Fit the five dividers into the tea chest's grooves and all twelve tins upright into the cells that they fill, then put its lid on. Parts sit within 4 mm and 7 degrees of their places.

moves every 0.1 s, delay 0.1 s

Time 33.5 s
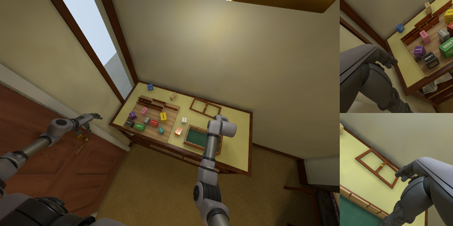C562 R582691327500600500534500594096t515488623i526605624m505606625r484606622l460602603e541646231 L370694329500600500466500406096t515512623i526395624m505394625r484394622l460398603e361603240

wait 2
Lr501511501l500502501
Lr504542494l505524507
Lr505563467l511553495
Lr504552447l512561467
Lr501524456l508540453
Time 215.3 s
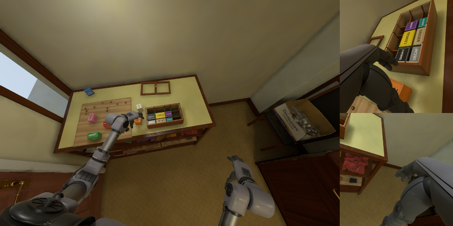C563 R580673252500600500534500594096t515488623i526605624m505606625r484606622l460602603e536655165 L435704334500600500446500416092t515507624i525400625m505400625r489460566l473462559e404649236

L458498490500467500500
L459498491500467501500
L460499491500467501500
L460500491500467501500
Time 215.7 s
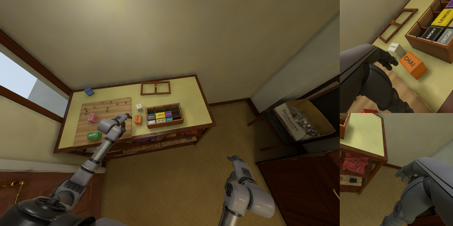C563 R580673253500600500534500594096t515488623i526605624m505606625r484606622l460602603e536655165 L417702330501600500492500400092t515507624i525400625m505400625r489460566l473462559e395645227

L458501490500466501500
L458501490500466501500
L458501490500466500500
L458502490500466500500
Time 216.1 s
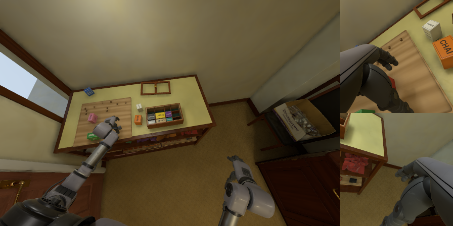C563 R580673252500600500534500594096t515488623i526605624m505606625r484606622l460602603e536655165 L399702326501600501540500409092t515507624i525400625m505400625r489460566l473462559e389642224

L458503490499467501500
L458503490499467501500
L459503491499466501500
L459504491499466501500
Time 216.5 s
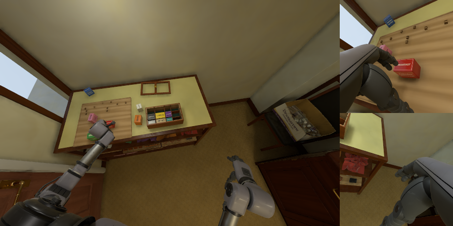C563 R580673252500600500534500594096t515488623i526605624m505606625r484606622l460602603e536655165 L381703322501600501579500439092t515507624i525400625m505400625r489460566l473462559e386639227

L459505490499467501500
L458504490499467501500
L459504490499467501500
L462504491499468500500
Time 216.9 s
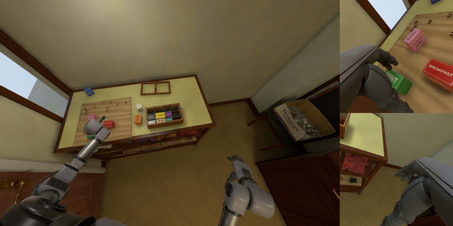C563 R580673253500600500534500594096t515488623i526605624m505606625r484606622l460602603e536655165 L366705319500600501597500477092t515507624i525400625m505400625r489460566l473462559e384638231

L467505492499473500500
L473506493499478501500
L482507495499485501500
L489508497500491500500
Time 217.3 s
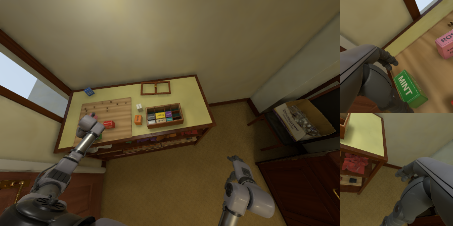C563 R580673253500600500534500594096t515488623i526605624m505606625r484606622l460602603e536655165 L353707316500600500599500514092t515507624i525400625m505400625r489460566l473462559e384636239

L495505499500495500500
L499502499
hold
hold
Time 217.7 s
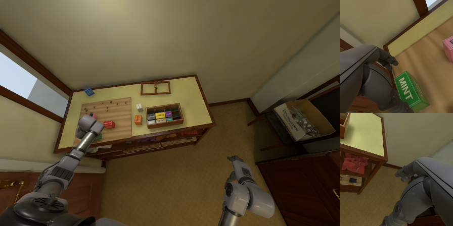C563 R580673253500600500534500594096t515488623i526605624m505606625r484606622l460602603e536655165 L351709315500600500598500520092t515507624i525400625m505400625r489460566l473462559e386637242

L500504500
L501509500
L501514500
L501516500t500498500i500503500m500502500
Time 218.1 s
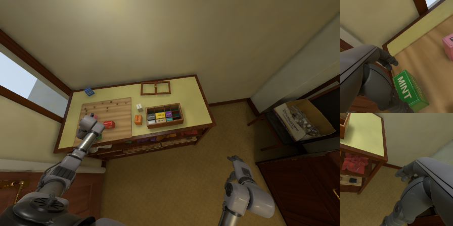C563 R580673253500600500534500594096t515488623i526605624m505606625r484606622l460602603e536655165 L351712315500600500598500520092t515507624i525400625m505400625r489460566l473462559e387638242

L500514500t500495500i499506500m500505500
L500511500
L500507499t500496500i499506500m500505500
L500504500t500496500i499506500m500505500
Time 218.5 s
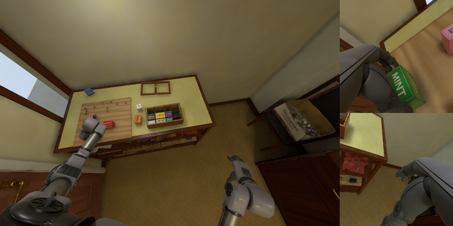C563 R580673253500600500534500594096t515488623i526605624m505606625r484606622l460602603e536655165 L351717315500600500598500520082t515502624i525406625m505404625r489460566l473462559e391640244

Lt500496500i499506500m500505500
Lt500501500i500500501m500505500
Lt500501500i500499500m500501500
Lt501492501i500505501m500502500r500500499
Lt501484501i499509500m500505500r500500497l500500498
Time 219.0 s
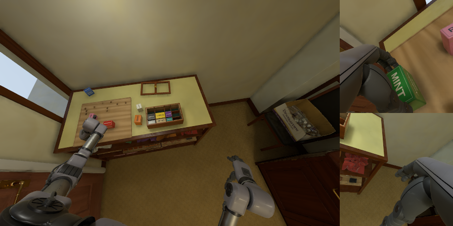C563 R580673253500600500534500594096t515488623i526605624m505606625r484606622l460602603e536655165 L351718315500600500598500520079t515502624i525408626m505409625r489460566l473462559e392640244

Lt501480500i499511500m500509499
L500498500r500500497l500500497
L500489500r500500497
L500477500l500500498
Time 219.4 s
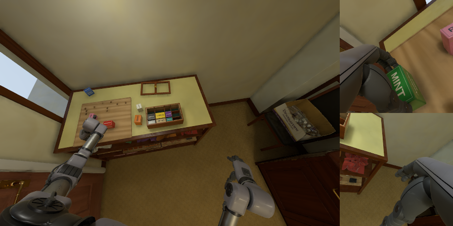C563 R580673252500600500534500594096t515488623i526605624m505606625r484606622l460602603e536655165 L351717315500600500598500520075t515500624i524410625m505410625r489460563l473462557e392640244

L502463502r500500497l500500498
L508455504
L524455510r500499497l500499498
L540462517499501500500
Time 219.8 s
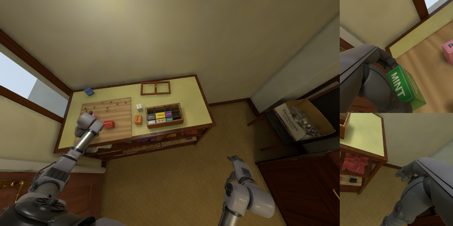C563 R580673253500600500534500594096t515488623i526605624m505606625r484606622l460602603e536655165 L354701316499600501598500520075t515500624i524410625m505410625r489460559l473462554e383635240

L553477522r500499498l500499498
L559489524500501499500
L562497525500502499500r500499498l500499498
L561500525
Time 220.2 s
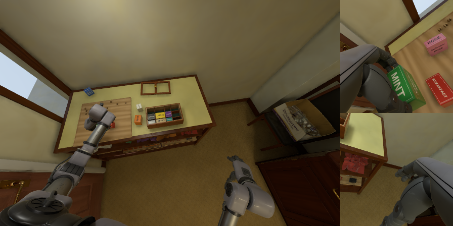C563 R580673252500600500534500594096t515488623i526605624m505606625r484606622l460602603e535655165 L377692325500600500598500519075t515500624i524410625m505410625r488459557l473461552e394641246

L560502525500501500500
L558504524
L548505519500501500500
L539505516
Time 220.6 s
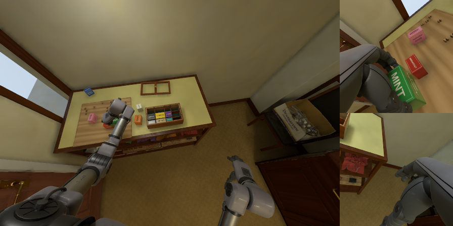C563 R580673253500600500534500594096t515488623i526605624m505606625r484606622l460602603e535655166 L404694336500600500599500517075t515500624i524410625m505410625r488458556l472460551e424648259

L526506511
L517506507
L508503503
hold
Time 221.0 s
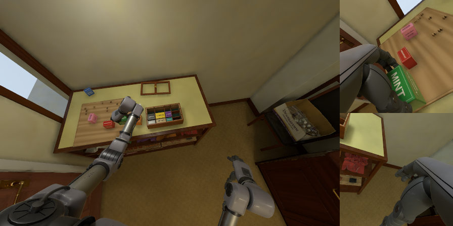C563 R580673253500600500534500594096t515488623i526605624m505606625r484606622l460602603e535655165 L412696339500600500599500516075t515500624i524410625m505410625r488458556l472460551e432647262

hold
hold
hold
L500500500 B504496500
B512488500
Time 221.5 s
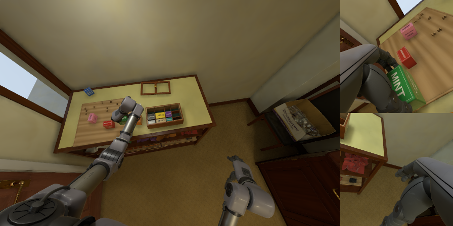C563 R581673253500600500534500594096t515488623i526605624m505606625r484606622l460602603e536655166 L412696340500600500599500516075t515500624i524410625m505410625r488458556l472460551e433647262

B521479500
B529471500
B536464500
B541459500
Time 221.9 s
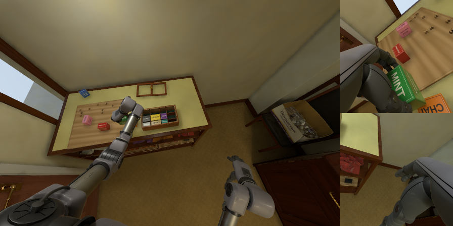C561 R587671262500600500535500593096t515488623i526605624m505606625r484606622l460602603e542653176 L420694351500600500599500515075t515500624i524410625m505410625r488458556l472460551e439645273

B545456500
B546455500
L499500500500501501500 B547454500
B544456499
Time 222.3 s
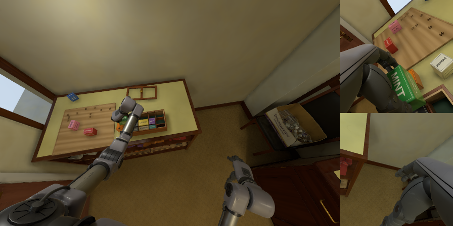C562 R586670258500600500534500594096t515488623i526605624m505606625r484606622l460602603e542652170 L418693344500600500599500516075t515500624i524410625m505410625r488458556l472460551e438644266

L499500499500500500500 B540460499
B536465500
B529472500
B522479500
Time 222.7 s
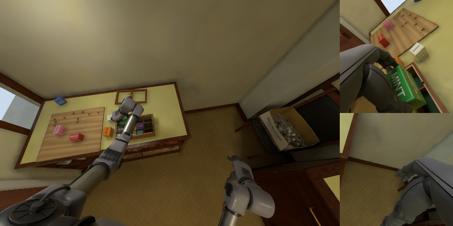C562 R584671258500600500532500595096t515488623i526605624m505606625r484606622l460602603e539653168 L414694341500600500598500518075t515500624i524410625m505410625r488458556l472460551e433646262

B514486500
hold
hold
hold
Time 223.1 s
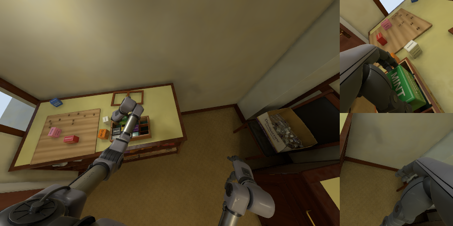C562 R579670259500600500534500594096t515488623i526605624m505606625r484606622l460602603e535653172 L410694345500600500599500516075t515500624i524410625m505410625r488458556l472460551e430645267

hold
hold
hold
L500500500
L502504501
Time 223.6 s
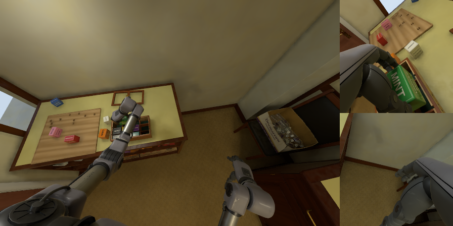C562 R581668254500600500535500594096t515488623i526605624m505606625r484606622l460602603e536650167 L413691342500600500599500515075t515500624i524410625m505410625r488458556l472460551e433643264

L503508502
L502507502
L501506501
L500507500
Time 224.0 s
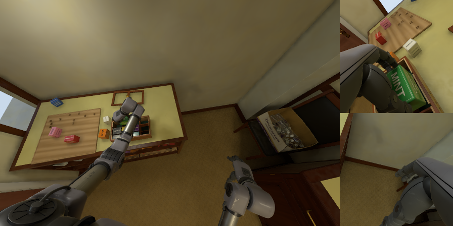C562 R579670259500600500534500594096t515488623i526605624m505606625r484606622l460602603e535653172 L411697346500600500599500516075t515500624i524410625m505410625r488458556l472460551e432645268

L500510499
L500511500
L499511500
L500509500
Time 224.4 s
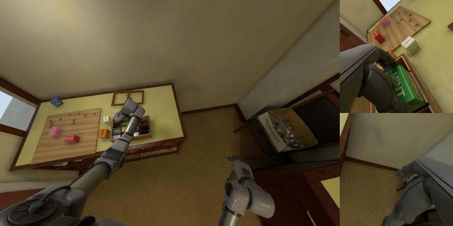C562 R579670259500600500534500594096t515488623i526605624m505606625r484606622l460602603e535653172 L411701346500600500599500516075t515500624i524410625m505410625r488458556l472460551e433645268

L500509500
L500507500
L500505500
L500503500
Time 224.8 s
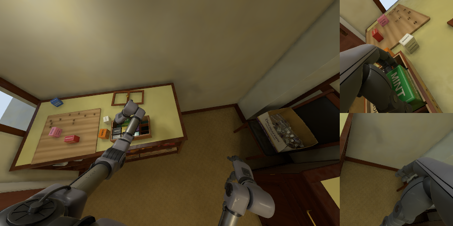C562 R579670259500600500534500594096t515488623i526605624m505606625r484606622l460602603e535653172 L411705346500600500599500516075t515500624i524410625m505410625r488458556l472460551e433645269

hold
hold
hold
L500505500
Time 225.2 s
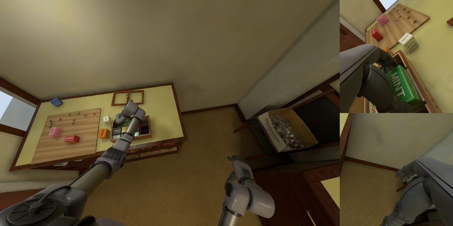C562 R579670259500600500534500594096t515488623i526605624m505606625r484606622l460602603e535653172 L411705346500600500599500516075t515500624i524410625m505410625r488458556l472460551e433645269

L500511500
L500515500
L500516500
L500516500
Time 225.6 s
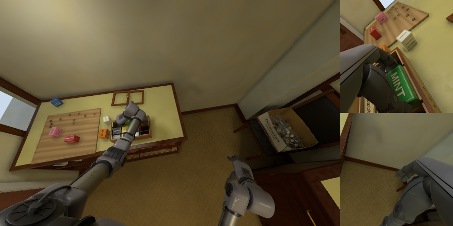C562 R579670259500600500534500594096t515488623i526605624m505606625r484606622l460602603e535653172 L411710346500600500599500516075t515500624i524410625m505410625r488458556l472460551e434644270

L500513500t500486501i500507500m500506500r500499500l500499500
L500508500t500495500i500502500m500502500r500499500l500499500
L500505500t500501500i500499500m500499500r500501500l500501500
Lr500501500l500501500
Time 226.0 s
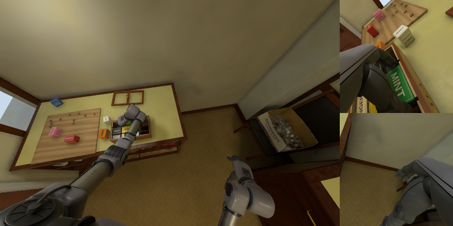C562 R579670259500600500534500594096t515488623i526605624m505606625r484606622l460602603e535653172 L411715346500600500599500516076t514500624i524409625m505409625r488457556l472460551e436643271

Lt500501500i500499500m500499500
L500500500i500499500m500499500
Lt500502500i500497500m500497500
Lt500504500i500496500m500496500
Lt500503500r500500501
L499499500t501500500i500498500m500498500r500501505l500501504
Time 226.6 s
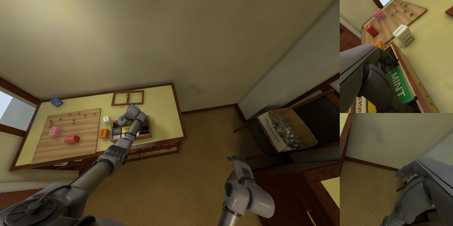C562 R579670259500600500534500594096t515488623i526605624m505606625r484606622l460602603e535653172 L411716346500600500599500516085t514505624i525405625m505405625r488458556l472461551e436643271

L499491500m500499500r500502507l500502505
L496482499t501497500i500502500m500502500r500501509l500501508
L488475495500501500500t500494500i499505500m500505500
L478472489499502500500t500493500i499505500l500500503
